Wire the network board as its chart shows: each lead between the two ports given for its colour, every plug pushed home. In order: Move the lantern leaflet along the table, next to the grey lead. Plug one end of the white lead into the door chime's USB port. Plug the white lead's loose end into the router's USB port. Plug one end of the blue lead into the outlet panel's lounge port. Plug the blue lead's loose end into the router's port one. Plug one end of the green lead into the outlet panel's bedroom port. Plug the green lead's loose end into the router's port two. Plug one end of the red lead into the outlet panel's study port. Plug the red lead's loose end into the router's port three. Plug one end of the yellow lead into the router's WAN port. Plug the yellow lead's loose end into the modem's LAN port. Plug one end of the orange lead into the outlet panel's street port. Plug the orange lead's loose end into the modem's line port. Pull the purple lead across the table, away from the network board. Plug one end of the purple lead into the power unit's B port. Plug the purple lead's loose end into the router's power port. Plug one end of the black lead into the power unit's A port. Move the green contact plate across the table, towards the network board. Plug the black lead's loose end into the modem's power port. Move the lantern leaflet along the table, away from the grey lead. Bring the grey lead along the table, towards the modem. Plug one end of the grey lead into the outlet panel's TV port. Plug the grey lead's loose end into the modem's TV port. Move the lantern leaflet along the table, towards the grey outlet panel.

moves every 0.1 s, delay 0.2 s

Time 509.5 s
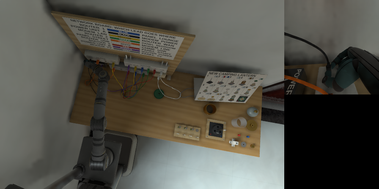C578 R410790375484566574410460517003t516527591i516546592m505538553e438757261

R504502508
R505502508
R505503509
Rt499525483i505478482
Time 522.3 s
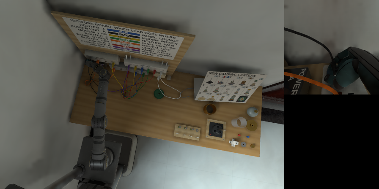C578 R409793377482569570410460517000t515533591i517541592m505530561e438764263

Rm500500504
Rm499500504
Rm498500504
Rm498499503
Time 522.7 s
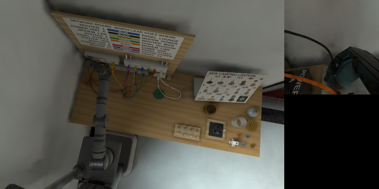C578 R409793377480572566410460517000t515533591i517541592m506530561e438771265

hold
hold
Rm500500504
Rm501500504
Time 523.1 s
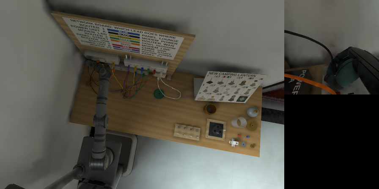C578 R409793377480572566410460517000t515532591i517540592m504529561e438772265

Rm502501505
hold
Rm502502504
Rm501503504
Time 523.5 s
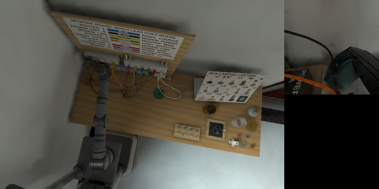C578 R409793377480572566410460517000t515533591i517541592m505528562e438772265

R500501499500498500500m500502503e501513501
R500501498e503516503
hold
R500500498
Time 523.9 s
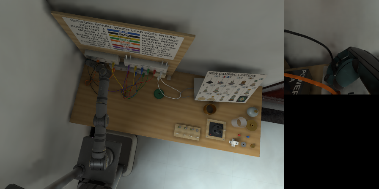C578 R409793377480572566410460517000t515533591i517541592m506530562e439773265

R500500497500499500500e500493500
R500500497500498500500e500493498
Rm500500502
hold
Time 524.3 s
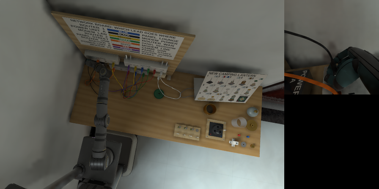C578 R409793376479572566410460515000t515533591i517541592m506530562e439776266

hold
hold
hold
hold
hold
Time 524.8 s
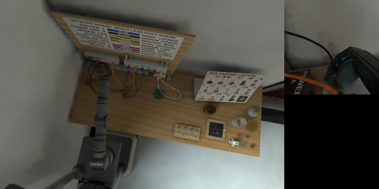C578 R409793376478572566409460514000t515533591i517541592m506530562e439774266

hold
hold
hold
hold
hold
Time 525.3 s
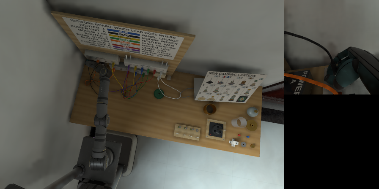C578 R409793376478572566409460514000t515533591i517541592m506530562e439774266

hold
hold
hold
hold
hold
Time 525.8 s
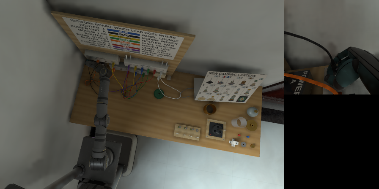C578 R409793376478572566409460514000t514533591i517541592m506530562e439774266

hold
Rm501502506
hold
Rm500502506
Ri500496497m499501505
Rm498500504
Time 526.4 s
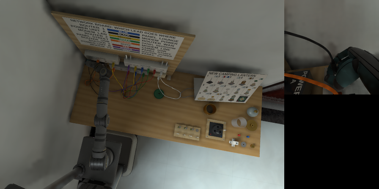C578 R409793376478572566409460514000t514533591i517541592m507530564e439774266

hold
R501499500m498499503
hold
Ri501497498m500499503
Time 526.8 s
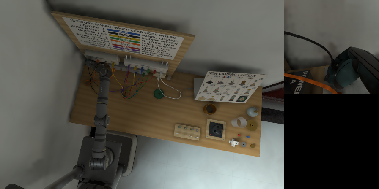C578 R409793376478572566409460514000t515534591i516541592m505530564e439774266

Rm501500504
Rm502500504
Rm502501505
hold
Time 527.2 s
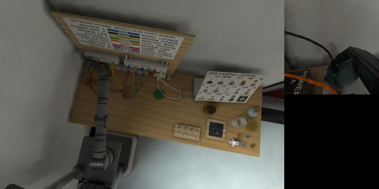C578 R409793376478572566409460514000t515534591i517541592m505528564e439775266

hold
hold
R501500501500502500500e499486499
R501500502500503500500
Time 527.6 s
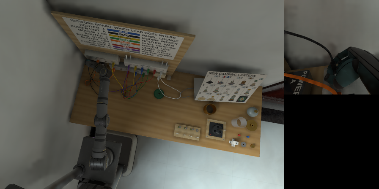C578 R409793376478572566409460514000t515534591i517542593m507528566e439775266

R501500501500505500500
R501500500501505500500
R502500499501506500500
R502500498501505500500
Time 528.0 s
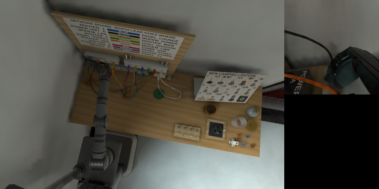C578 R409793376480572566410460516000t515534590i517542593m507528566e439770265

R502500498500504499500
hold
hold
hold
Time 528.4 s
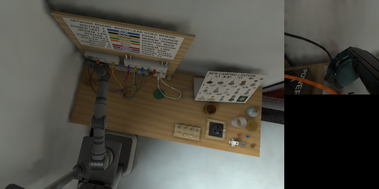C578 R410793376484571568411460521000t515534590i517543593m507528566e438761262

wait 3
R500500499
hold
hold
R500499500
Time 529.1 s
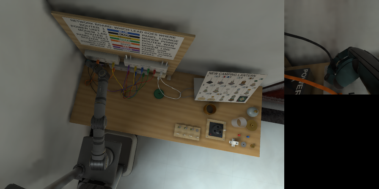C578 R410793376485572568411460522000t515534590i517543593m507528566e438760262

hold
hold
Ri500497498m498500499
Rm499500500
hold
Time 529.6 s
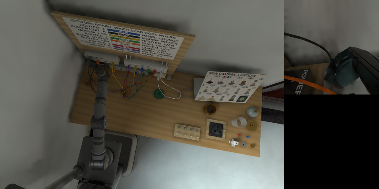C578 R409793376485572568411460522000t515534590i517543593m507528566e438760262

hold
hold
hold
hold
hold
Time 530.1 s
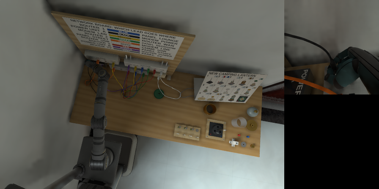C578 R409793376485572568411460522000t515534590i517543593m506528565e438760262

hold
R499496493
R497494484500500501500
R494491469
R491491457
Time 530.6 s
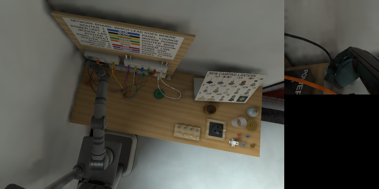C578 R409794375485572568411460522000t515534590i517543593m506528565e438760262

R489492448500499500500
R487494443
R488496441500499500500
R488496443501501501500
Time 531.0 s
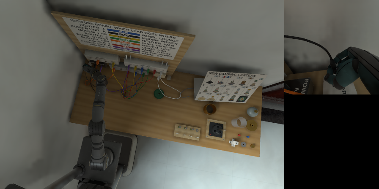C578 R406791364484571569411459522000t515534590i517543593m506528565e439743253

R490489456505504506500
R492480473509507510500
R498473493512511513500
R503470507513513514500
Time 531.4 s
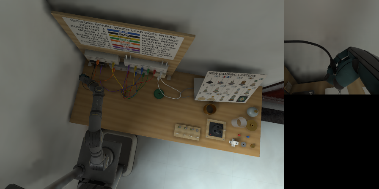C578 R402789345484569570412457522000t515534590i517543593m506528565e439730239

R509469514514515513500
R513471515514516513500
R518472514513518512500m499500501
R522475513512519511500
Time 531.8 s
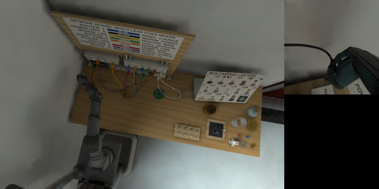C578 R402779345485556581423442526000t515534590i517543593m506528565e439727235

R526478511510521510500m499500500
R529481509509522509500
R531484507508523508500
R534488505507523507500
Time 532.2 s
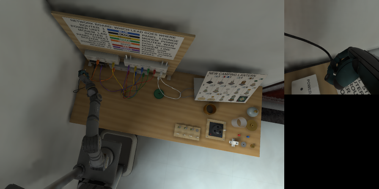C578 R409770350497542590437429531000t515534590i517543593m505528564e438727234

R536492502505524507500
R537496499503524506500m499500500
R537499497501525506500
R538502494499525505500
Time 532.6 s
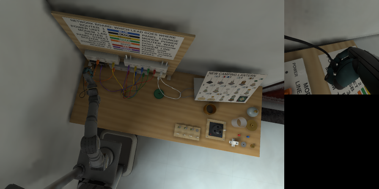C578 R420766352517536592453421539000t515534590i517543593m505528564e436726233

R537506491498524505500
R537509489497524505500
R536512486495524505500
R535515484493524505500
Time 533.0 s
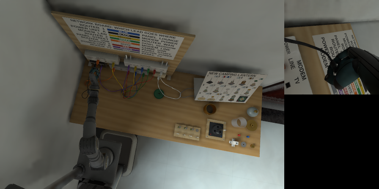C578 R433766350540537584471418550000t515534590i517543593m504528563e435725232

R533518480491523505500
R531521478490523506500
R528523476489522506500
R526524474488522506500
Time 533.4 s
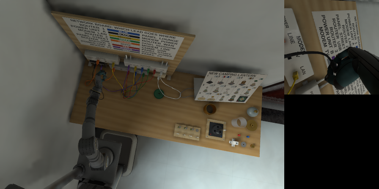C578 R445771344558545568490421560000t514534590i517543593m504528563e434725231

R522526472487521506500
R520527470486520506500
R516529469485519507500
R514529467484518508500
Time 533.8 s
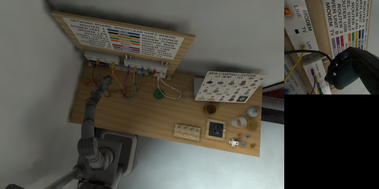C578 R454779335569557546512429570000t515535590i517543593m504528563e433725231

R510530466483517508500
R507530465483516509500
R503530464482515509500
R500529463482514510500
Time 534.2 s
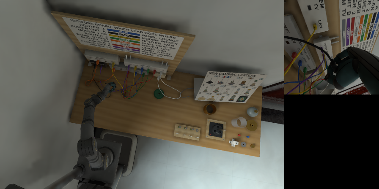C578 R459789323570568520532444576000t515535590i517543593m504528563e433724230

R497529462481513511500
R494528462481513512500
R491530462481512513500
R488532463482511513500
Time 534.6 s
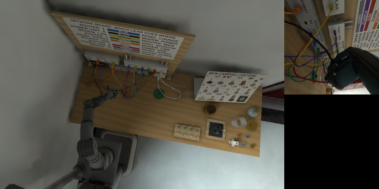C578 R459800310564577495550464579000t515535590i517543593m504528563e433724229

R487538467483509512500
R487543473486507510500
R491550482490505507500
R496551490
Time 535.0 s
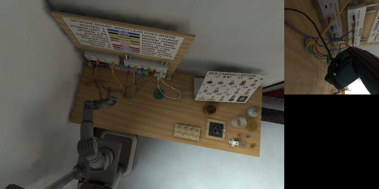C578 R455811297550582471563489577000t515535590i517543593m504528563e433724230

R500539496
R501521499
hold
hold
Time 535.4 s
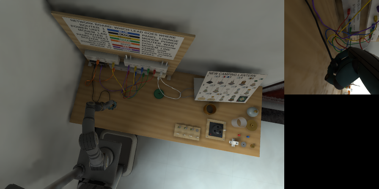C578 R452827292544581461567499574000t515535590i517543593m504528563e433729238

hold
hold
hold
R501499501
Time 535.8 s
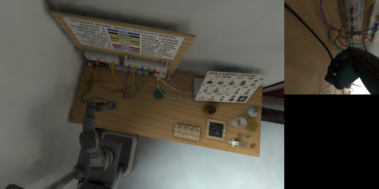C578 R453828292543582462567499574000t515535590i517543593m504528563e433730239

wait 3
R500516500
R500530500
R500535500
R501526500
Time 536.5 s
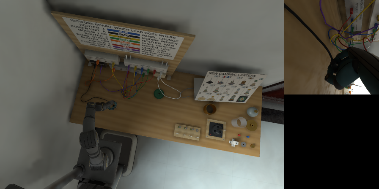C578 R453829292543582462567499574000t515535590i517543593m504528563e433730240

R501514499
hold
hold
Ri500498499
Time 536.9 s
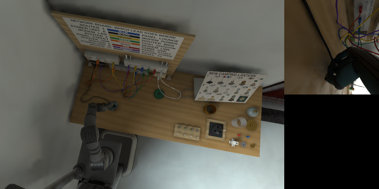C578 R453839292544581462567499574000t515535590i517543593m504528563e432735246

hold
hold
hold
Rt500502499i500499500
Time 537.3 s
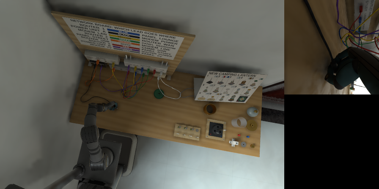C578 R453839292543582462567499574000t515535590i516543593m504528563e432735246

Rt500499500i500499500m500500501
Ri500501500m500500501
Rt500498500i500502500m500500501
Rt500498500i500503501m500501500
R501501500t500497500i500504501m500501500
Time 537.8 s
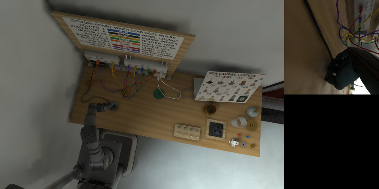C578 R453839292543582462567499574000t515534590i516543593m504527563e432735246

Rt500491501i499512500m501502500
Rt499486501i498519498m501506501
Rt499487501i497522498m501506501
Ri497516497m501505501
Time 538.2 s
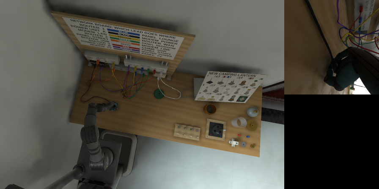C578 R452839292543582462567499574000t515531590i517545592m504528562e432735246

Rt500496500i498507498m500506500
Rt500498499i499497500m500503500
Ri500493502
Rt500500499
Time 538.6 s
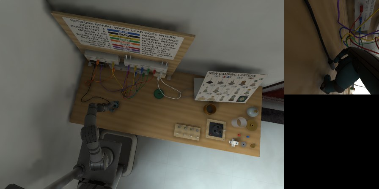C578 R453839292543582462567499574022t514518591i513569590m506535563e432736246

Rt500501500i500496501
hold
hold
hold
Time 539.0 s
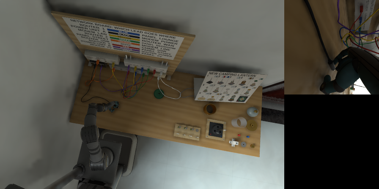C578 R453839292543582462567499574020t514517590i514562592m505537563e432736246

hold
hold
hold
hold
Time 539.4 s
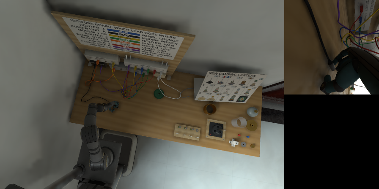C578 R453839292543582462567499574019t514517590i514561592m505537563e432736246

R500497500
R500491500
R498483502
R494475506
R493476507
R494483506
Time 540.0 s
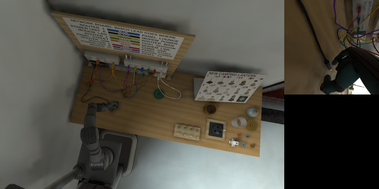C578 R452836292543582462567499574019t514518590i514561592m505537563e433734245

hold
R500498501
hold
hold
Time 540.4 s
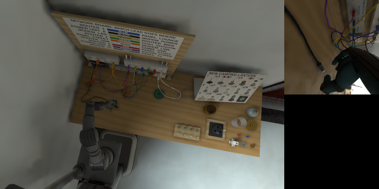C578 R450831294543582462567499574019t514518590i514561592m505537563e432732242

hold
Rm499498497
Rm499499495
hold
Rm500499496
Rm500499497
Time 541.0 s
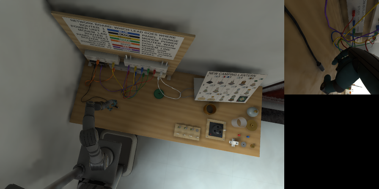C578 R450831294543582462567499574018t514518590i514561592m505536559e432732242

Rm500499497
Rm500499497
Rm500499498
hold
hold
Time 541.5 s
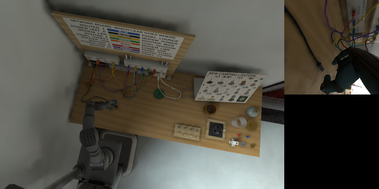C578 R450831294543582462567499574017t514518590i514561592m505534554e432732242

R499500502497494497500t500501500i500498499m501502508
R498500505494487494500t501504499i501495498m501502507
R496501506492482490500t500501500i500498500m500502507
R496501506493482490500i500501501
R497501504495487492500
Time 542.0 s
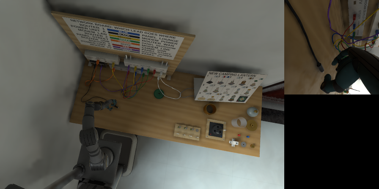C578 R450831295550578462561500579015t514520590i514558590m505536560e432733242

hold
hold
hold
R504509498
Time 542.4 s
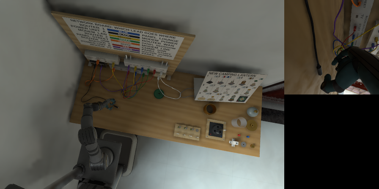C578 R449831296561572466549500587016t514519590i514560592m505536562e430734244

R507517497
R508522496
R507520497
R504516498
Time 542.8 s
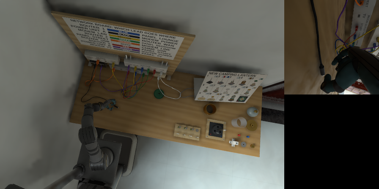C578 R450833296561571466549500587017t514519590i514560592m505536562e430735245

R503512499
R502507500
hold
hold
